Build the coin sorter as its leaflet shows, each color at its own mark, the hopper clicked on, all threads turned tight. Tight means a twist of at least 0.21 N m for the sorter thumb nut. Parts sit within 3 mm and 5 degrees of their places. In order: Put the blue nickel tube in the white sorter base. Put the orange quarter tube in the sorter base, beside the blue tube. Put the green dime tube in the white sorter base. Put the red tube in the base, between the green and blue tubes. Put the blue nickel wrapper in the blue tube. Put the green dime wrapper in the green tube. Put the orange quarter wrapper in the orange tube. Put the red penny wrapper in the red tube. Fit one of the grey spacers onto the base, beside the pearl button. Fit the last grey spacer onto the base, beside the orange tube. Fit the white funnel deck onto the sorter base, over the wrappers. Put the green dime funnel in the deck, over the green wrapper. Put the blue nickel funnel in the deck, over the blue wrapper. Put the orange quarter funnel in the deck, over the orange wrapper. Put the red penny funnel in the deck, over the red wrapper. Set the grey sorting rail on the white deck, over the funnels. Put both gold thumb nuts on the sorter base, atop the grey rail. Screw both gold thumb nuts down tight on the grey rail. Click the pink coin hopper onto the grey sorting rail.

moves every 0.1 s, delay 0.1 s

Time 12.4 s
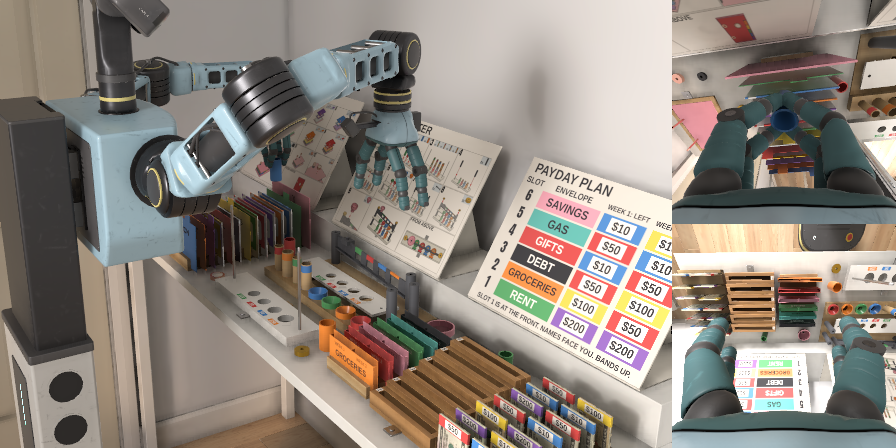C519 R525602589500600500447500585112t519434631i519566631m481566631r481434631e481554526 L465641769500600500541500409000t520505630i519493631m481493630r481508630e396586736

L502500431t499493497i500513494m500512495r500488495
L502503426t499492496i500514493m500514494r500486494
L502507425t499491496i500516492m500515493r500485493
L502510425
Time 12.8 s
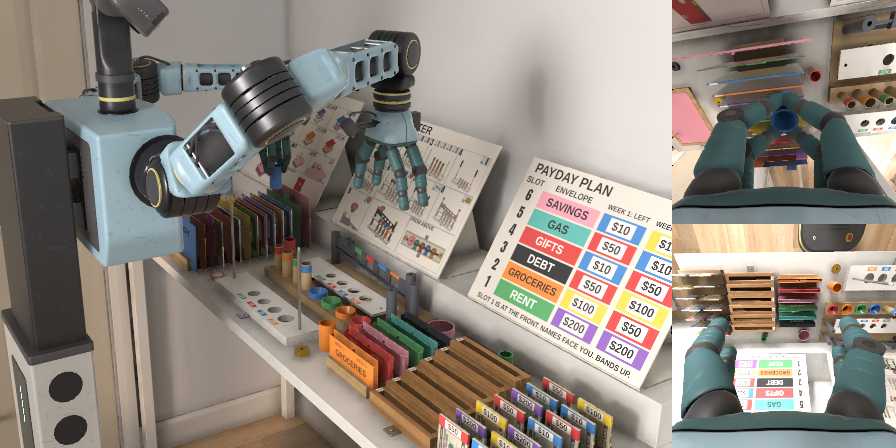C519 R525602588500600500447500585112t519434631i519566631m481566631r481434631e481554526 L467641748500600501541501409000t520504630i519493631m481493631r481508631e391586737

L501515425e502501500
L501519426e508500499
L501522426e514500498
L502523427
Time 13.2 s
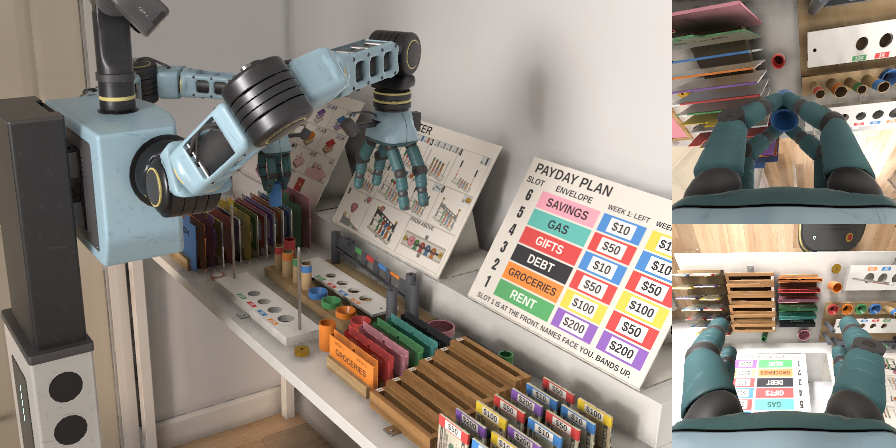C519 R525602588500600500447500585112t519434631i519566631m481566631r481434631e481554526 L468646726500600501541501409000t520504630i519493631m481493630r481508631e392586736

L502523427
L502524427
L502524427
L501524427
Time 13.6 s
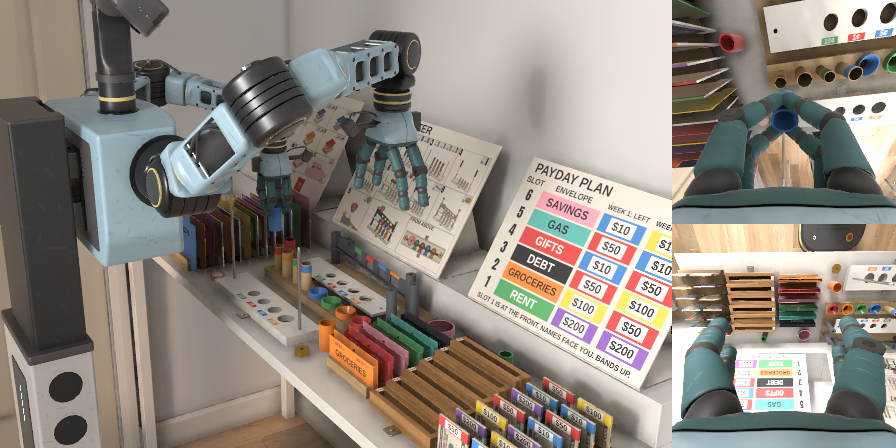C519 R525602588500600500447500585112t519434631i519566631m481566631r481434631e481554526 L469654704500600501541501409000t520504630i519493631m481493630r481508631e400587735

L501524428
L501524428e543506483
L502524428e547507478
L502524428e550508472
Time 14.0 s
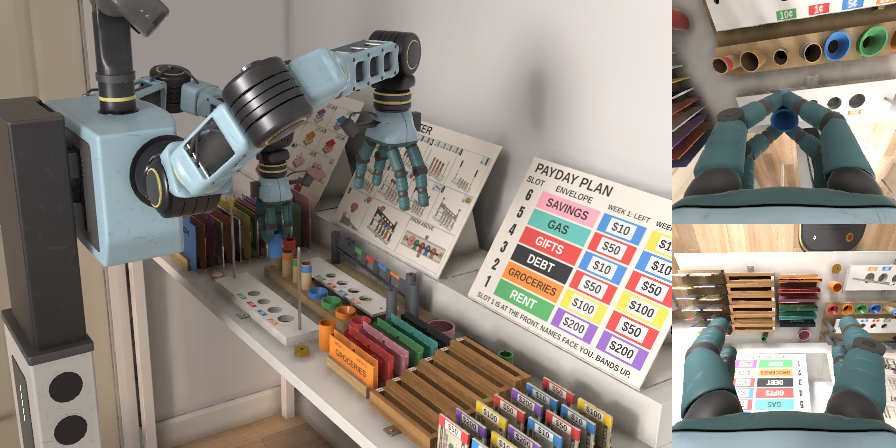C519 R525603588500600500447500585112t519434631i519566631m481566631r481434631e481554526 L470661683500600501541501409000t520504630i519493631m481493630r481508631e413589730

L502525429
L502527433
L500529450
L499528470
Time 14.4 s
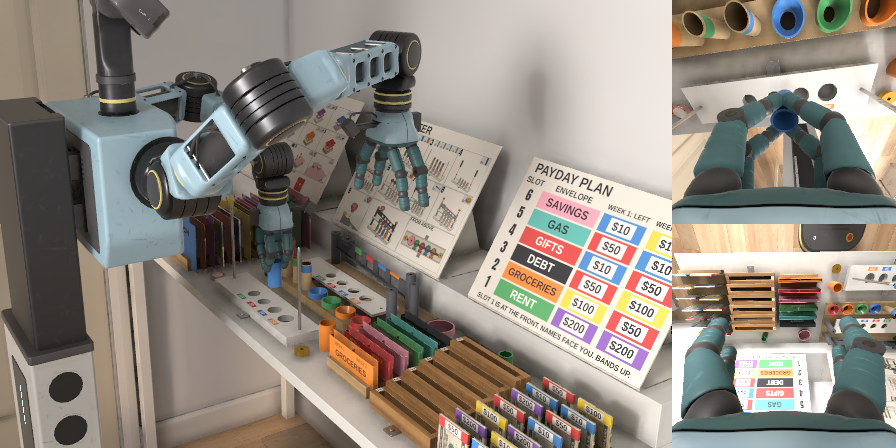C519 R526603588500600500447500585112t519434631i519566631m481566631r481434631e481554526 L472669662500600501541501409000t520504630i519493631m481493630r481508631e428593721

L499521487
hold
Lt499492497i500513494m500513494r500487494
L499502500t499494497i500511495m500510495r500490495
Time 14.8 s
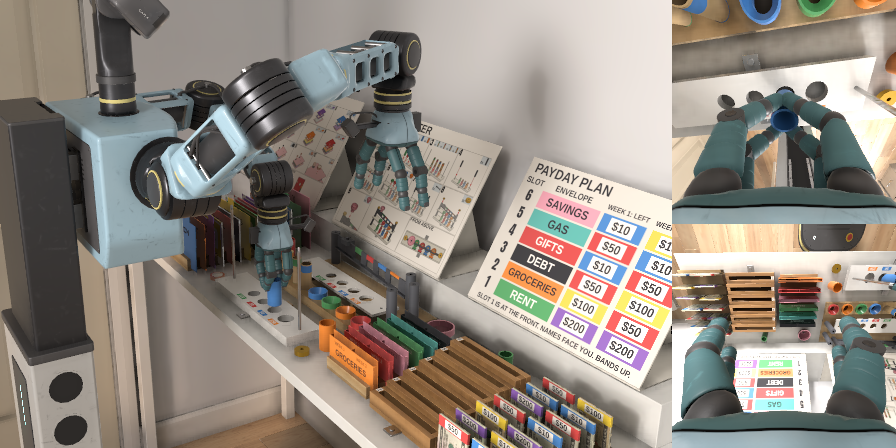C519 R526602588500600500447500585112t519434631i519566631m481566631r481434631e481554526 L472674659500600500541500409000t520504630i519493631m481493631r481508631e430596719

hold
hold
hold
hold
L498499501
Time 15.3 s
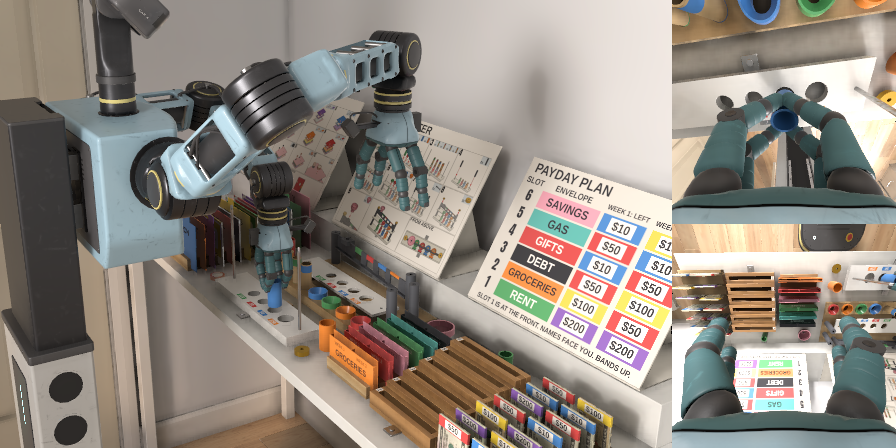C519 R526603588500600500447499585112t519434631i519566631m481566631r481434631e481555526 L472675659500600500541500409000t520505630i519493631m481493631r481508631e430596719

L498499502
hold
hold
hold
hold
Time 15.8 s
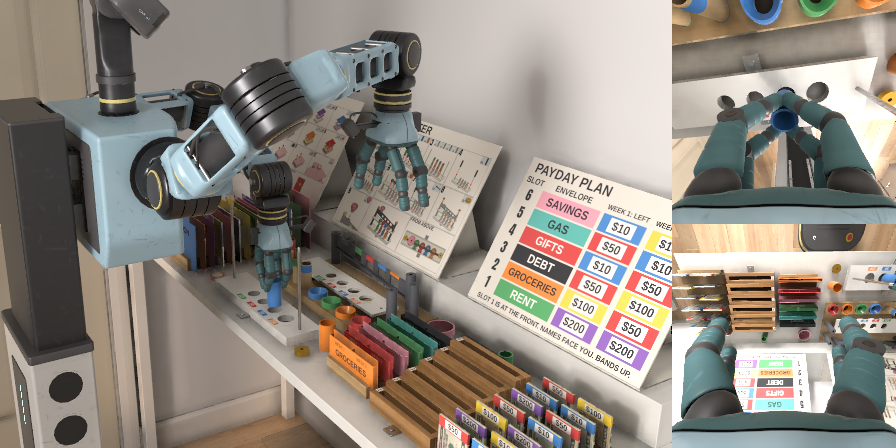C519 R526603588500600500447499585112t519434631i519566631m481566631r481434631e481555526 L472675659500600500541500409000t520505630i519493631m481493631r481508631e430596719

L499503500
L499506500
L499510500
L499513500
L499514500
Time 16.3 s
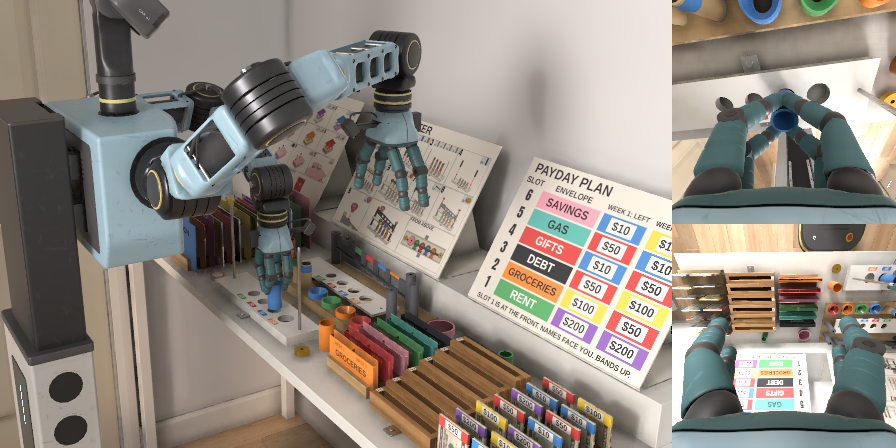C519 R526603588500600500447499585112t519434631i519566631m481566631r481434631e481555526 L472677659500600500541500409000t520505630i519493631m481493631r481508631e430597719

L498513500
L499510500
hold
L499502500
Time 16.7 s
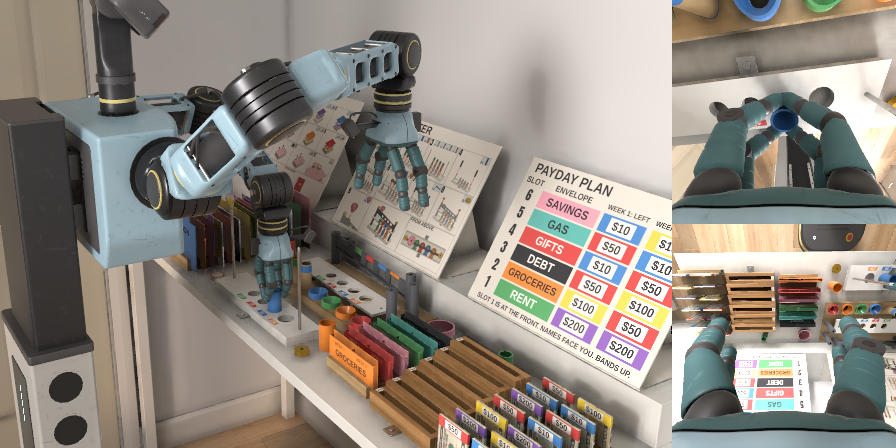C519 R526603588500600500447499585112t519434631i519566631m481566631r481434631e481555526 L472681659500600500541500409000t520505630i519493631m481493630r481508630e431599718

hold
hold
Lt499495498i500509496m500509496r500491496
Lt499502500i500502498m500501499r500498499
Lt499510501i500493500m500493500r500506500
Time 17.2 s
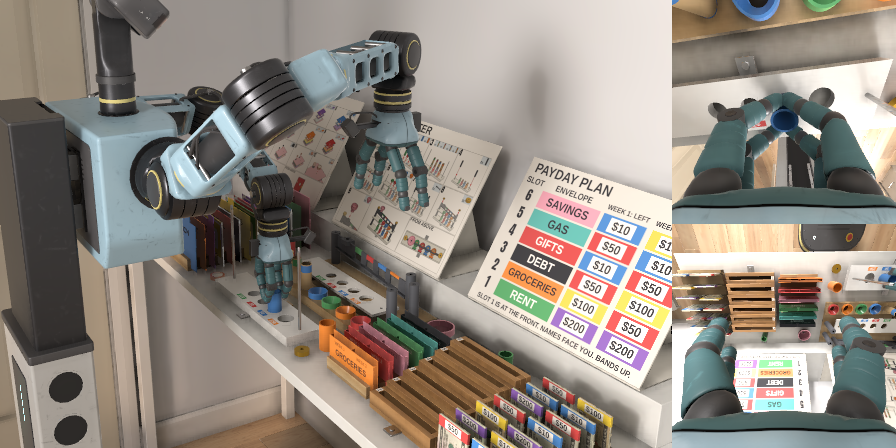C519 R526603588500600500447499585112t519434631i519566631m481566631r481434631e481555526 L472681659500600500541500409000t520505630i519492631m481493630r481508631e431599718

Lt499512501i500490501m500490501r500509501
Lt499512501i500490501m500490501r500509501
Lt499509500i500494500m500494500r500508500
Lt499503500i500498500m500498500r500503500
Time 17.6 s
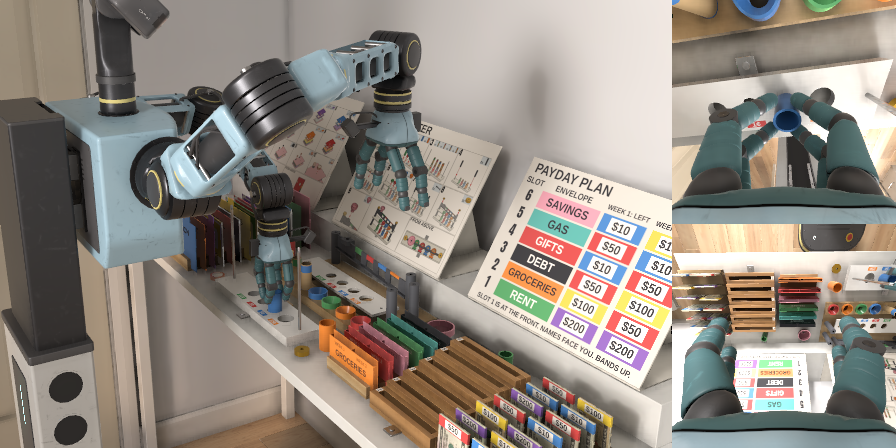C519 R526603588500600500447500585112t519434631i519566631m481566631r481434631e481555526 L472681659500600500541500409018t519518631i519484631m481483631r481517631e431599718

Lt500499500
L499496500r500499500
L499491500
L504481501500497500500t500503500i500496500m500496500r500503500
